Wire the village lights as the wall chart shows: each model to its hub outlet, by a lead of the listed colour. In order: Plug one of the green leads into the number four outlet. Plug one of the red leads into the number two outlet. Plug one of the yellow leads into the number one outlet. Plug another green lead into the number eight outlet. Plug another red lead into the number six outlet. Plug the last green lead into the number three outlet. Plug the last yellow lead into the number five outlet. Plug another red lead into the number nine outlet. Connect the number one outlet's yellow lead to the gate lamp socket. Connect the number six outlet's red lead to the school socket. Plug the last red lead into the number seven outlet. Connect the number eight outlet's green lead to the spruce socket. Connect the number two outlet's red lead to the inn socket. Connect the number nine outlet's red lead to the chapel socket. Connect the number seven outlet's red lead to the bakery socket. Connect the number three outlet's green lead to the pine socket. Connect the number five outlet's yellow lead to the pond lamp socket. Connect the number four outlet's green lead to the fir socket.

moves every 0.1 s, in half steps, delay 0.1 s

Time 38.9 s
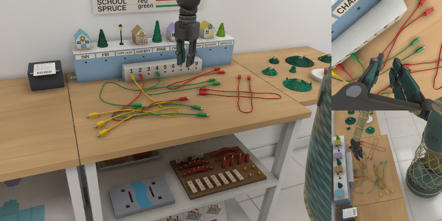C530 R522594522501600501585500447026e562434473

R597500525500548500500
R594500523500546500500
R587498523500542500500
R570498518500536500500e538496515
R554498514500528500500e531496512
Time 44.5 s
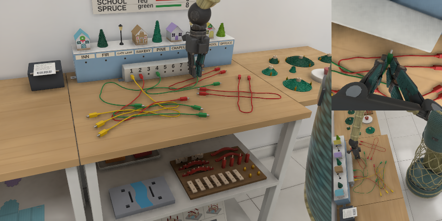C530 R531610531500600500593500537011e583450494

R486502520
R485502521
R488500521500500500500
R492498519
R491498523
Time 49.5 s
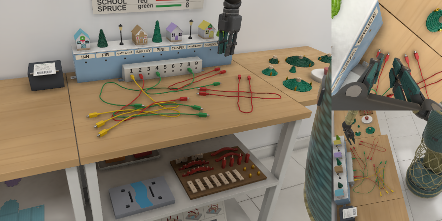C530 R565594554500600500563500422026e594438490

R507500497
hold
R498500499
R497500498
R490514493
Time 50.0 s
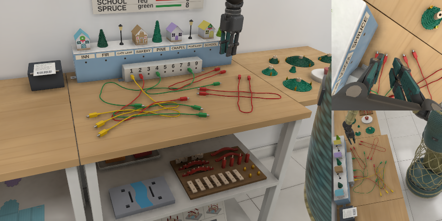C530 R567594553500600500558500419026e593437489

R484532488500498500500
R476552485500496500500
R476562483500496500500
R479560485500496500500
R486552488
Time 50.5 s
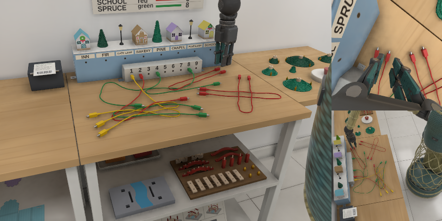C530 R561606550501600500560499420026e587444492

R492542494
R495532497e504526515
R497516498e507514510
Re503502502
hold
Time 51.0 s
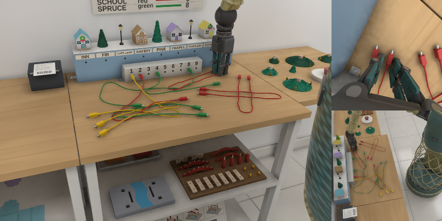C530 R560615549500600500561500421026e585452496

hold
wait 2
R501498498
R503498500
hold
hold
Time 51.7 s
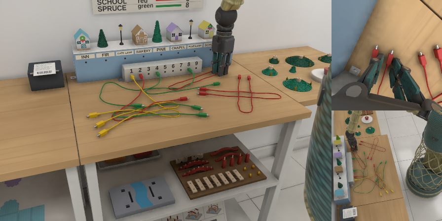C530 R560615549500600500561500421026e585452496

hold
R498498499500500500474
hold
hold
hold
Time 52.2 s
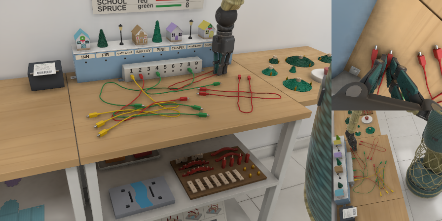C530 R560615549501600500561499421011e585452496

hold
hold
R500486497502496501500
R500464497500492500500
R491442491500480500500
R478428482500460500500
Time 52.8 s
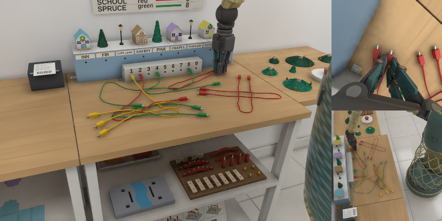C530 R560612549500600500563500423011e586449495

R458432465500446500500
R434452451498438499500
R422476440498436499500
R416490438500436500500e478490487
R416498435499436502500
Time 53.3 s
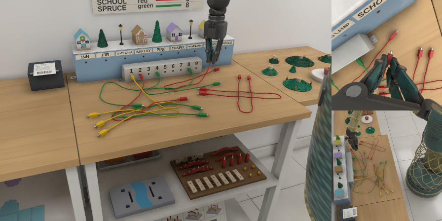C530 R547598539500600500592500462011e586438488

R413498436499434502500
R412506440499436502500
R413518450500440500500
R426532472499450502500
R448542497499466502500
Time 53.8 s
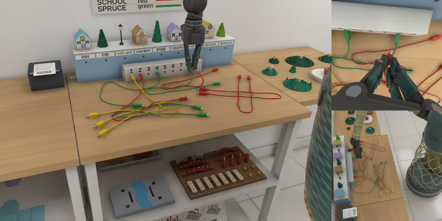C530 R523599523501600501598499521011e576439485

R468544514499482502500e490550527
R482538519
R490524515
R495508507502500501500
hold
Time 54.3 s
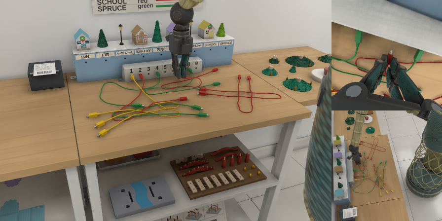C530 R514609525500600500593500537011e571451491

hold
hold
R503500500
R503500500
hold
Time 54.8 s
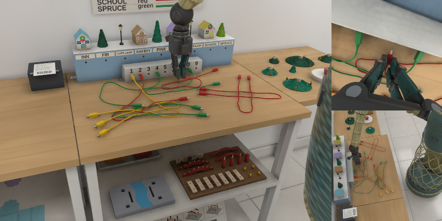C530 R515610525500600500593500537011e571451490

hold
R491500509
R483502517
R485502521
R489500519
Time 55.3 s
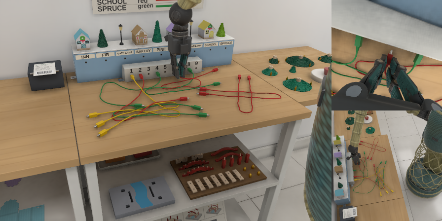C530 R513610527500600500593500537011e571452491

R490498520
R489498519
R493500520502502501500
hold
R502500501
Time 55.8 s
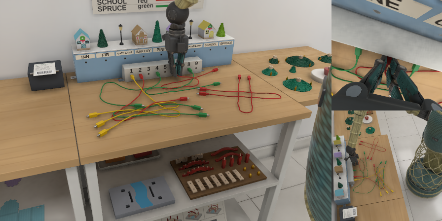C530 R511610531500600499593500537011e571455493

R502500497
R503500495
hold
hold
R502498497498500499515
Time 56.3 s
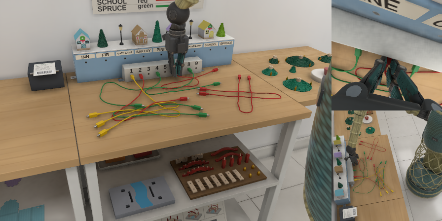C530 R511610531499600500593500537011e571454492

R501498496
hold
hold
R503488492
R506468482
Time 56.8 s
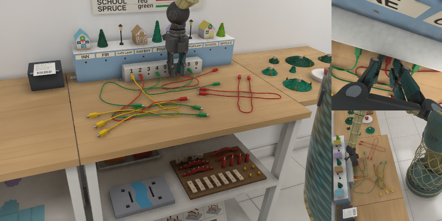C530 R511610531500600500593500537026e571454493

R509454474500506500500
R509454470501518498500
R510460465501536498500e493452465
R510464458500554500500
R514468449500568500500
